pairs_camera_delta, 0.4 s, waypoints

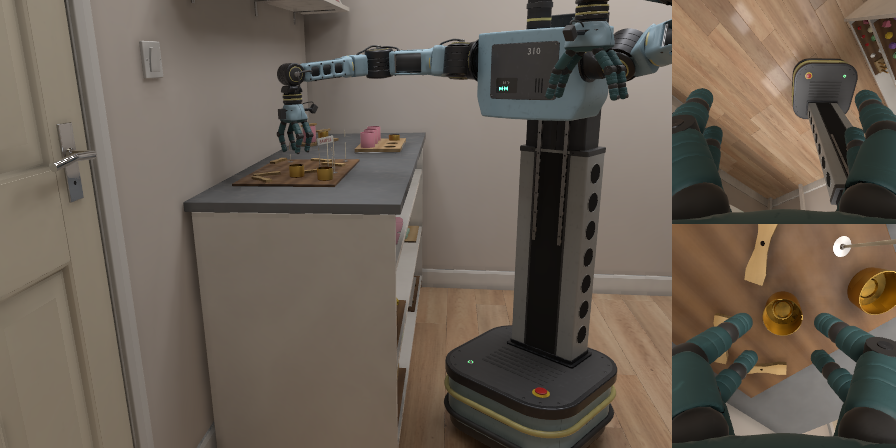R -125 -237 1782, 4 96 27, 65 18 -74, 50, tips 19 -33 131, 19 33 131, -19 33 131, -19 -33 131. L 497 -262 1143, 4 96 27, -65 -18 74, 112, tips 19 66 131, 19 -66 131, -19 -66 131, -19 66 131. Base. Camera 1171, -4 -96 -27

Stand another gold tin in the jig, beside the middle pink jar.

R: position x=+2 y=+56 z=+17 rotation rx=+0.0 ry=-0.1 rz=+0.3 grip=+1 thumb thumb_x=+0 thumb_y=+0 thumb_z=+0 index index_x=+0 index_y=+0 index_z=+0 ring ring_x=+0 ring_y=+0 ring_z=+0 | base forward=+0 left=+0 turn_left=+0.0
